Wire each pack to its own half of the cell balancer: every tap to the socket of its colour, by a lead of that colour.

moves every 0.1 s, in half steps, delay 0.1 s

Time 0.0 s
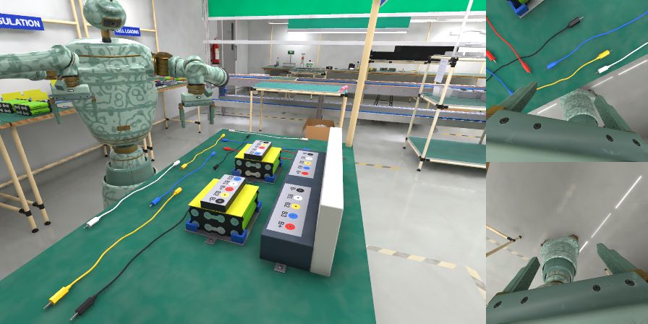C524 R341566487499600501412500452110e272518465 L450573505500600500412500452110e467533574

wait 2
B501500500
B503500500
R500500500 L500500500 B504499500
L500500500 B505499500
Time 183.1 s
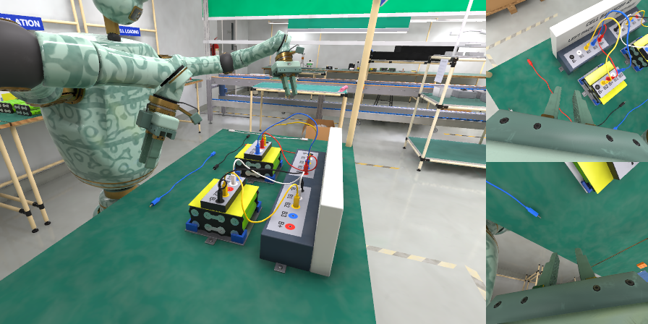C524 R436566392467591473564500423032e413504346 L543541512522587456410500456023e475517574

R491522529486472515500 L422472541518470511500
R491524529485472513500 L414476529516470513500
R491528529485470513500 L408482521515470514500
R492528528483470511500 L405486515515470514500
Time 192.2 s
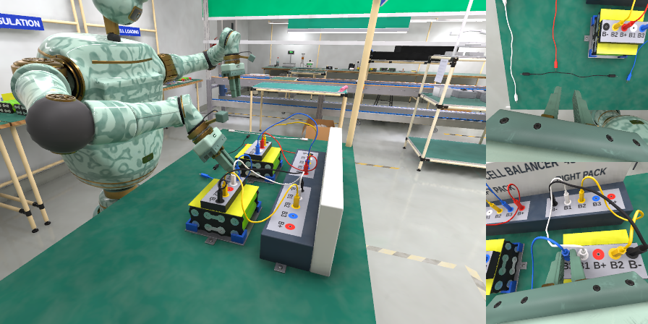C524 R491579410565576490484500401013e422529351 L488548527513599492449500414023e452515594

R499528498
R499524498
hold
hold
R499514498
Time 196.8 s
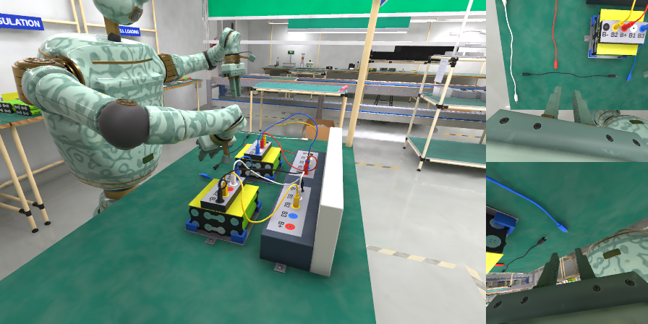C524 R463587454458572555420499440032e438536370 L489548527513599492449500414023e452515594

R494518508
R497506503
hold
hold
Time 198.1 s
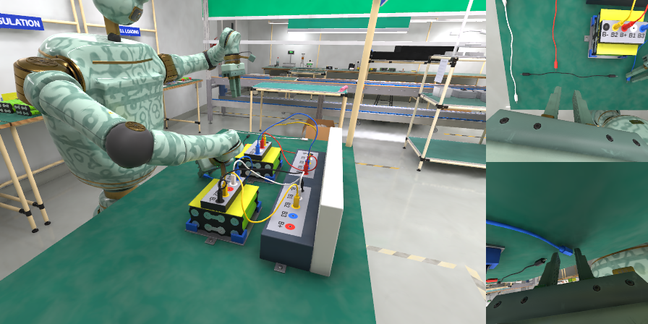C524 R461604457457571556421500439029e438547374 L489548527513599492449500414023e452515594

R497508500
R497508500500500500471
hold
hold
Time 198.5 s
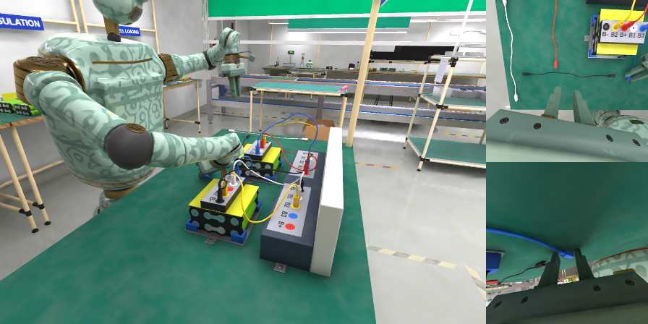C524 R461605457457570557421500439024e437547374 L489548527513599492449500414023e452515594

hold
hold
hold
hold
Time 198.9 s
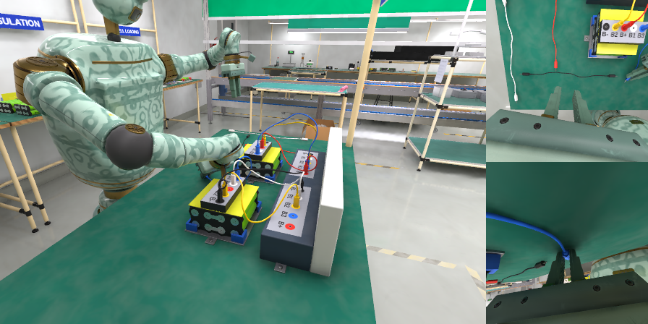C524 R461605457457570557421500439011e437547374 L489548527513599492449500414023e452515594

hold
R498484501
R500456500497500500500
R503422492495496497500
R507402481492490494500
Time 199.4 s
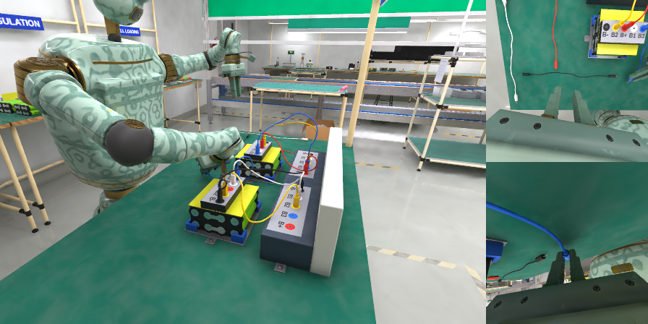C524 R461599457457571555421500439011e438545373 L489548527513599492449500414023e452515594

R511402470489482491500
R514410461487476488500
R516426457484474485500
R518438456483474483500
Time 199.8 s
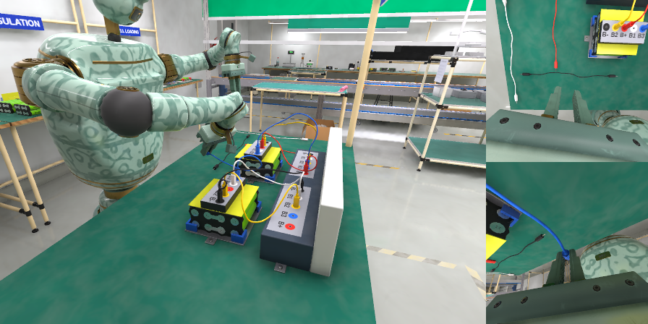C524 R464579450457580543430501429011e440528371 L489548527513599492449500414023e452515594

R518448456483474480500
R518454453483474480500
R518458450486472480500
R518460450487472479500
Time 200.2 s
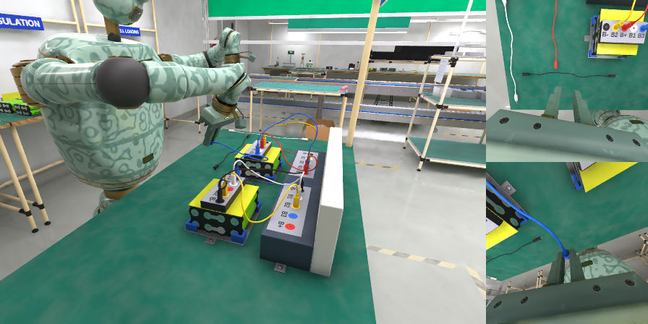C524 R468568439463590524446500416011e441515371 L489548527513599492449500414023e452515594

R518462450486474478500
R521464448488474476500
R523466446490474477500e483484480
R521468445492474478500e481488477
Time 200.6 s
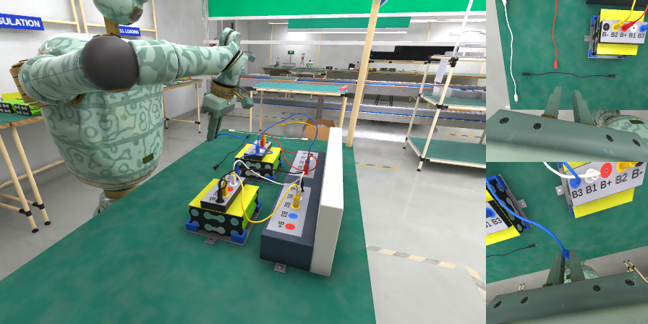C524 R473560428476597510464501407011e438507369 L489548527513599492449500414023e452515594

R521470445490474477500e478490474
R523470446492472475500e479500473
R525470447495472475500e476504468
R529472444496474474500
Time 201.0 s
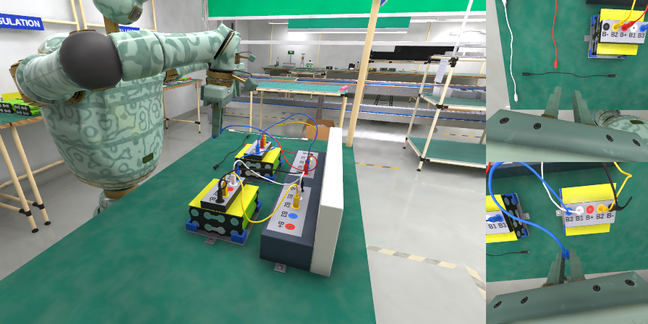C524 R478553416493600501484500401011e433506363 L489548527513599492449500414023e452515594

R530472446496474474500
R528474447498474476500
R532476449500474476500
R537478450502474475500
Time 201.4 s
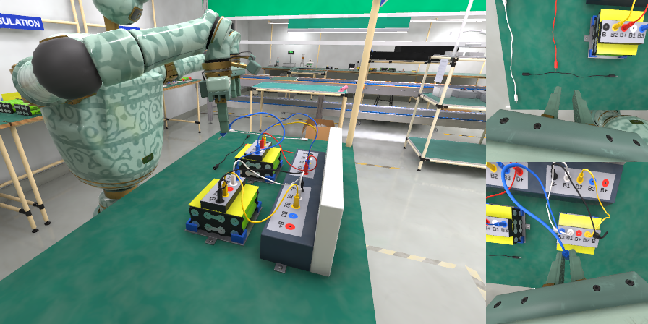C524 R485547404512599501505500400011e427509356 L489548527513599492449500414023e452515594

R539480451502474475500
R541482452503474476500
R545484454505474475500
R549488456506474474500
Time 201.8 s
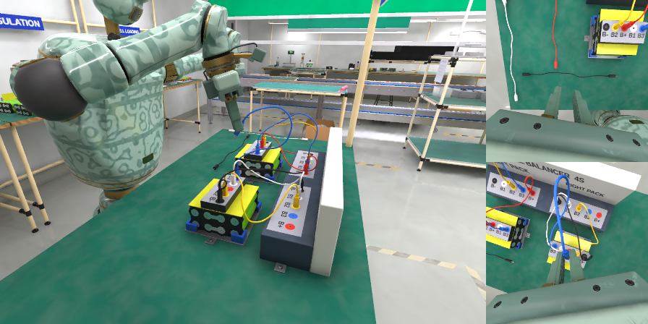C524 R494543394529595508525500403011e423516351 L489548527513599492449500414023e452515594

R553490460508474475500e495550497
R555494463509474477500
R556498468510474475500
R559500471512472477500
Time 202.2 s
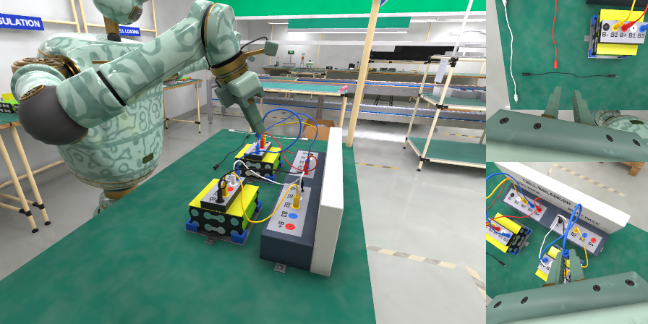C524 R506541385543588521544501410011e422525350 L489548527513599492449500414023e452515594

R565506468512474477500
R569516467515476477500
R560542472513480481500
R548570480510484484500
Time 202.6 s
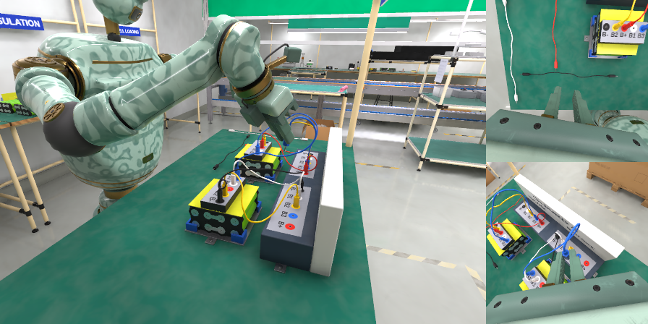C524 R520544378551577539560501420011e426532354 L489548527513599492449500414023e452515594

R528590489507490489500
R509598498503496495500
R500592503
R497582503502500499500
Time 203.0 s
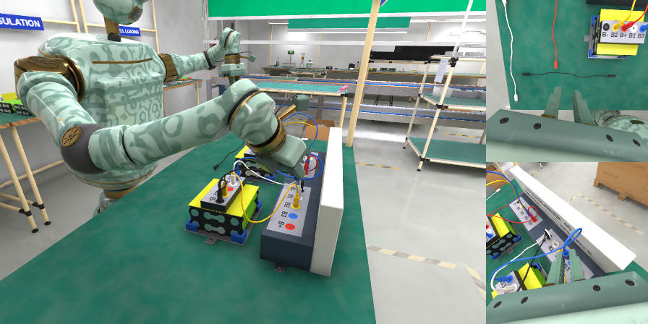C524 R525564375553571546565500424011e427542358 L489548527513599492449500414023e452515594

R497566503
R498550501
R498536501
R498524501
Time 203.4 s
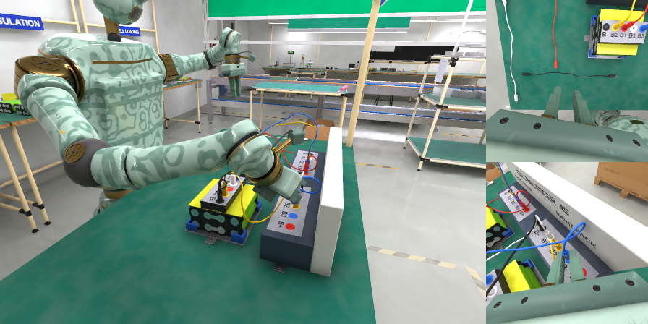C524 R525578376554571546565500424011e425550360 L489548527513599492449500414023e452515594

R500512500
hold
hold
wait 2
R500502503
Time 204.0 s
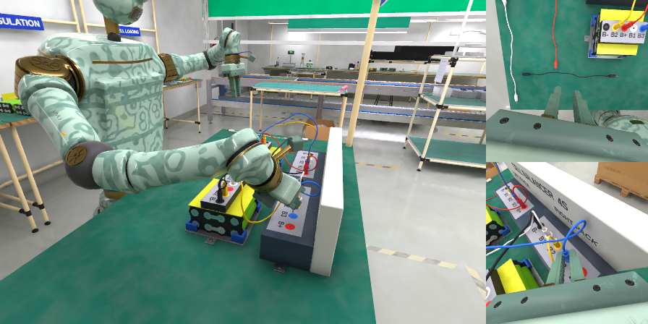C524 R525580376554571546565500424011e425552361 L489548527513599492449500414023e452515594

R501508504
R501518504
R501524502
R500516500
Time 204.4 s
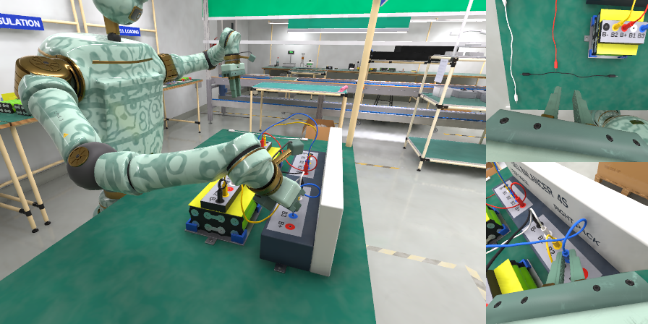C524 R526583376554571546565500424011e425552361 L489548527513599492449500414023e452515594

hold
hold
R497510500
R497518500
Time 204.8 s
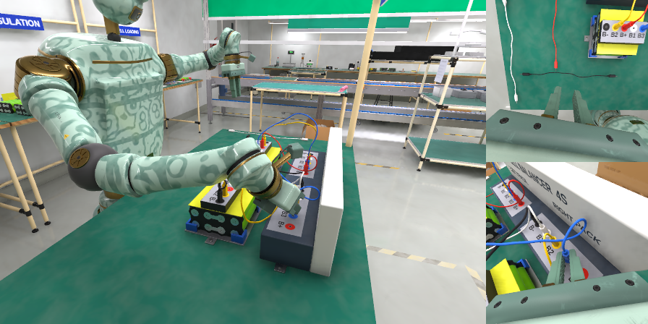C524 R526584376554571546565500424011e425553362 L489548527513599492449500414023e452515594

R497524500
R497530500
R497528500
R497526500
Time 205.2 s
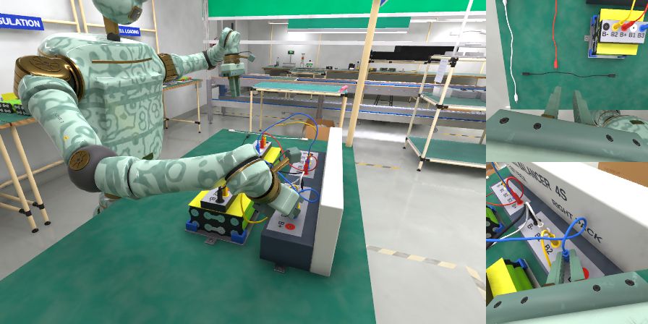C524 R526586376555569546565499424011e424555362 L488548527513599492449500414023e452515594

R499528498
R499526498497498505500
R499516498
R497504500
